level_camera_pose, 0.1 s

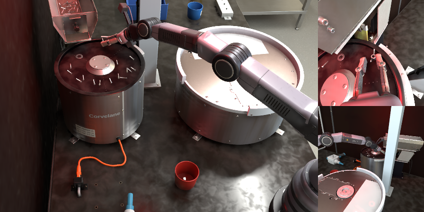R -127 747 1001, -68 59 43, 53 0 85, 22. Camera 1017, 4 73 69, 100 -6 0
R468687500432559543553500585022

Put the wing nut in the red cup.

R467689501431559543553500585022
